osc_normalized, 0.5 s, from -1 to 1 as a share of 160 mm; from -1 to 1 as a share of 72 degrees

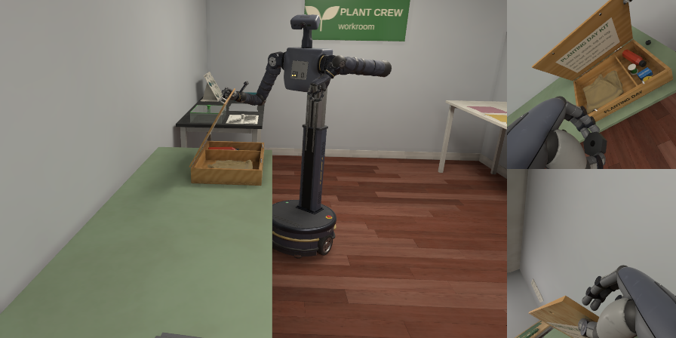R 548 -209 1188, 67 74 -8, 68 -57 46, 17, tips 15 30 124, 24 62 125, 6 62 125, -10 40 66, -21 39 59. L 441 352 1222, 0 0 -100, -71 70 0, 26, tips 14 -26 124, 22 -66 125, 6 -66 125, -10 -43 56, -22 -42 51. Base. Camera 2333 1562 1588, -71 -62 -33, -66 75 2

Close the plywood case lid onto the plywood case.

[-0.046, 0.059, -0.046, -0.024, -0.025, 0.000, 0.99, 0.002, 0.013, -0.001, 0.000, 0.000, 0.000, 0.000, 0.000, 0.000, 0.000, 0.000, 0.000, 0.000, 0.000, 0.000, 0.000, 0.000, 0.000, 0.000, 0.000, 0.000, 0.78, 0.000, 0.000, 0.000, 0.000, 0.000, 0.000, 0.000, 0.000, 0.000, 0.000, 0.000, 0.000, 0.000, 0.000, 0.000, 0.000, 0.000, 0.000]
